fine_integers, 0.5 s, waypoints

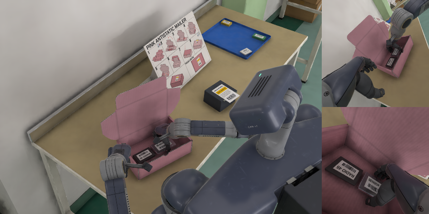R 565 -41 17, 2 0 -100, 100 0 2, 74, tips 14 0 124, 21 89 125, 4 89 125, -12 90 122, -28 89 109. L 449 193 174, 17 -12 -98, -80 56 -21, 67, tips 16 -6 124, 21 -88 126, 4 -88 125, -12 -89 122, -28 -90 109. Base. Camera -288 540 1241, 60 -40 -69, -55 -83 1
56456,-4131,1741,22134,22075,217,7357,1447,21,12426,2134,8888,12547,384,8868,12542,-1246,8953,12184,-2780,8884,10930,44894,19335,17352,-14064,26859,-2877,6724,1555,-566,12434,2126,-8807,12587,389,-8773,12527,-1239,-8873,12199,-2765,-9046,10855,0,0,0

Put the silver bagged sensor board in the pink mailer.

56400,-4088,4277,22126,22068,229,7398,1512,196,12418,2130,9052,12535,388,9026,12535,-1242,9089,12176,-2780,9284,10830,44874,19342,17361,-14066,26862,-2892,6719,1533,-506,12436,2124,-8821,12587,391,-8787,12529,-1237,-8888,12199,-2758,-9050,10852,-8,9,0
